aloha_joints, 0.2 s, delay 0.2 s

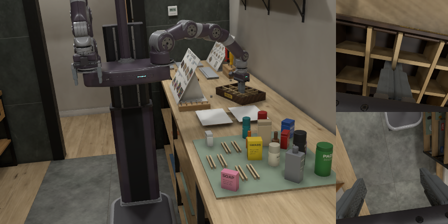R joints -5 -10 24 125 0 41 5, 305 -165 317, 0 0 -100, 0 100 0, 94. L joints 114 74 16 45 0 46 -5, -159 673 44, 0 0 -100, -94 -33 0, 5. Torso joints 858. Base. Camera 1865 36 705, -94 8 -34, 11 99 -7
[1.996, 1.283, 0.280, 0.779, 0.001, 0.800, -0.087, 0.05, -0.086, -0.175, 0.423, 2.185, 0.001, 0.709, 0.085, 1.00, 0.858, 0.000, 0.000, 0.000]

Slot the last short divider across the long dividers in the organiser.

[1.996, 1.292, 0.279, 0.773, 0.001, 0.797, -0.086, 0.00, -0.087, -0.175, 0.423, 2.185, 0.001, 0.709, 0.086, 1.00, 0.857, 0.000, 0.000, 0.000]
